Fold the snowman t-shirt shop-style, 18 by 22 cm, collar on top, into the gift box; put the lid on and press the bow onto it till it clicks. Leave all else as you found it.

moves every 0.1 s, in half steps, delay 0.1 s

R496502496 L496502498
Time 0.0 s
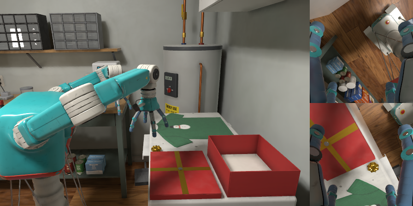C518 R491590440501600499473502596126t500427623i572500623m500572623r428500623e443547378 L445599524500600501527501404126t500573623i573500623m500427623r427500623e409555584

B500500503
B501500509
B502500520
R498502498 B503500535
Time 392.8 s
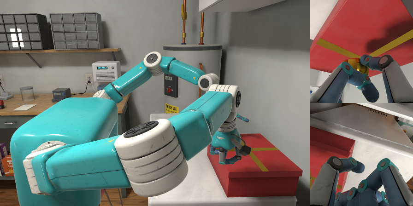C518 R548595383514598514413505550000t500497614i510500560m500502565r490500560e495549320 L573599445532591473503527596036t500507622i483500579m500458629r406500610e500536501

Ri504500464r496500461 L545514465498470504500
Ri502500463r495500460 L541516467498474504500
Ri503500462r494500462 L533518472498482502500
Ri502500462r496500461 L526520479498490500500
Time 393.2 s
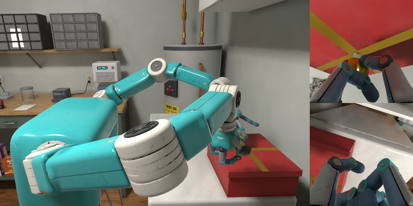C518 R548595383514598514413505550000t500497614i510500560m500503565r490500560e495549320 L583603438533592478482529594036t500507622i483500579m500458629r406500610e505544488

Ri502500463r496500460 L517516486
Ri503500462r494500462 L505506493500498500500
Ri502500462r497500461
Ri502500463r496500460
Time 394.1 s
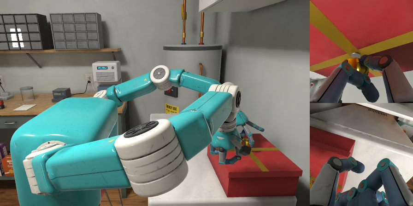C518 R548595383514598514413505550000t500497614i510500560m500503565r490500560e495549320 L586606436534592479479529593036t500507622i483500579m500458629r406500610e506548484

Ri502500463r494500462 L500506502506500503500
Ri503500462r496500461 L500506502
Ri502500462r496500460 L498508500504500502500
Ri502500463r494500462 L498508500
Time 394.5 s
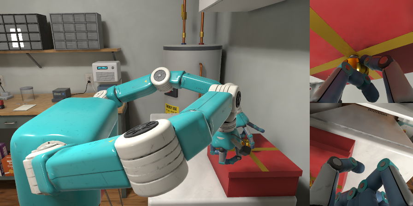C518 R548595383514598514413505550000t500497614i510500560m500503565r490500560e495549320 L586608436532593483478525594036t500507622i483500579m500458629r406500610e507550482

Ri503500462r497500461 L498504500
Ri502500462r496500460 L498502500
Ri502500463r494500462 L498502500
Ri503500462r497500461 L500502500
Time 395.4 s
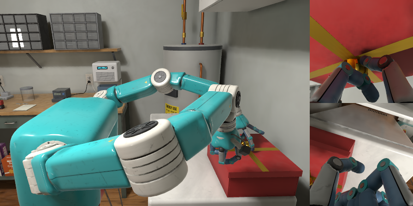C518 R548595384514598514413505550000t500497614i510500560m500503565r490500560e495549320 L586610436532593483478524595036t500506621i483500579m500457629r406500610e507551482

Ri503500462r496500460
Ri502500462r494500462 Lt500506503m500491500r499500500
Ri502500463r497500461 Lt500510504
Ri503500462r496500460 Lt500511504m500491499
Ri502500462r494500462 Lt500511504m500493499
Ri502500463r497500461 Lt500511504m500494499
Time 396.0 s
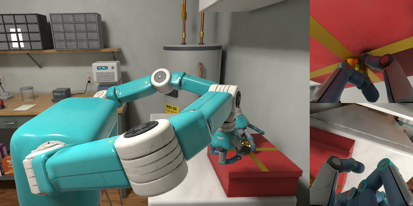C518 R548595383514598514413505550000t500497614i510500560m500503565r490500560e495549320 L586610436532593483478524594048t500510623i483500579m500448629r406500610e507551482

Ri503500462r496500460 Lm500494499
Ri502500462r496500461 Lt500509504m500496499r500500501
Ri502500463r495500460 Lt500507503m500498499
Ri503500462r494500462 Lt500505503
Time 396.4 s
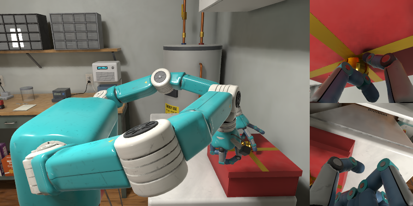C518 R548595383514598514413505550000t500497614i510500560m500503565r490500560e495549320 L586609436532593483478525594056t500512624i483500579m500442628r405500609e507551481

Ri502500462r496500461 Lt500504503
Ri502500463r496500460 Lt500503502
Ri503500462r494500462 Lt500502501
Ri502500462r497500461 L498504500
Ri502500463r496500460 L498502500t500502500
Ri503500462r494500462 L496498504t500503500
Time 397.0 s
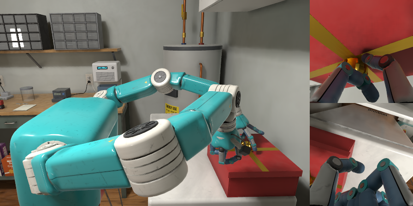C518 R548595384514598514413505550000t500497614i510500560m500503565r490500560e495549320 L586609436532593484478524595054t500509623i483500579m500442627r407500612e507551482

Ri502500462r497500461 L495492509t500504500
Ri502500463r496500460 L497480508
Ri503500462r496500461 L496472504500502500500t500501500m500500499
Ri502500462r495500460 L496468500504508498500t500498500m500499498
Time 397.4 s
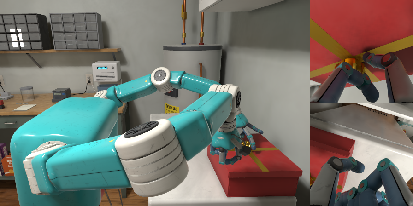C518 R548595384514598514413505550000t500497614i510500560m500503565r490500560e495549320 L586607438532593484478524595057t500513623i483500579m500442627r407500612e506549483

Ri502500463r494500462 L498470500508514495500m500499497
Ri503500462r496500461 L500472498510522495500t500498500m500498497
Ri502500462r496500460 L500476496511528493500
Ri502500463r494500462 L499480492513532493500
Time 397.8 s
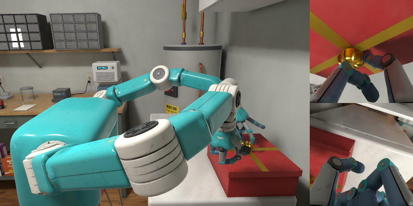C518 R548595383514598514413505550000t500497614i510500560m500503565r490500560e495549320 L586602437533593485491519598055t500511623i483500579m500442624r407500612e506548482

Ri503500462r497500461 L499484490513532491500
Ri502500462r496500460 L499488488513532491500
Ri502500463r494500462 L500488486513530493500
Ri503500462r497500461 L500492484513528493500
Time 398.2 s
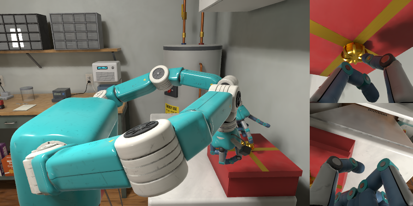C518 R548595384514598514413505550000t500497614i510500560m500503565r490500560e495549320 L586599435535593486516509598056t500510623i483500579m500441623r407500612e505548480

Ri502500462r496500460 L502494484511526493500
Ri502500463r496500461 L500494486508520495500
Ri503500462r495500460 L499496490506514495500
Ri502500462r494500462
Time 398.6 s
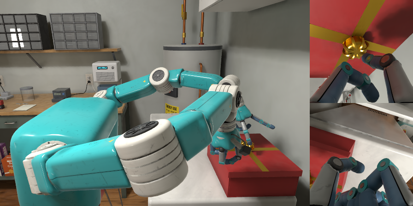C518 R548595383514598514413505550000t500497614i510500560m500503565r490500560e495549320 L587598432536592486533501594056t500510623i483500579m500441623r407500612e505550477

Ri502500463r496500461
Ri503500462r496500460 L500496500500500500500
Ri502500462r494500462
Ri502500463r497500461
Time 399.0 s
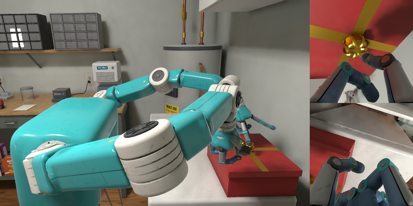C518 R548595384514598514413505550000t500497614i510500560m500503565r490500560e495549320 L587598431537592486535500594056t500510623i483500579m500441623r407500612e505550476

Ri503500462r496500460 Lt500495499m500510500
Ri502500462r494500462 Lm500524500
Ri502500463r497500461 Lm500515503
Ri503500462r496500460 Lm500511504
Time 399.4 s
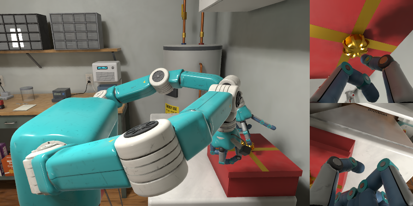C518 R548595383514598514413505550000t500497614i510500560m500503565r490500560e495549320 L587598431537592486535500594038t500506622i483500579m500455624r407500612e505550477

Ri502500462r496500461 Lm500511503
Ri502500463r495500460 Lm500514501
Ri503500462r494500462 Lm500517499
Ri502500462r496500461 Lm500517498
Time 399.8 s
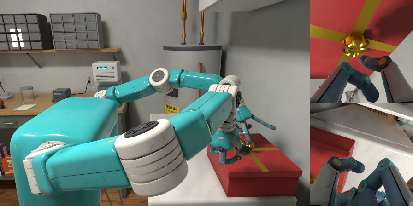C518 R548595383514598514413505550000t500497614i510500560m500503565r490500560e495549320 L587598431537592486535500594024t500505622i483500579m500468627r407500612e505550477

Ri502500463r496500460 Lm500517497
Ri501500463r494500462 Lm500516496
Ri502500462r497500461 Lm500516495
Ri502500464r496500460
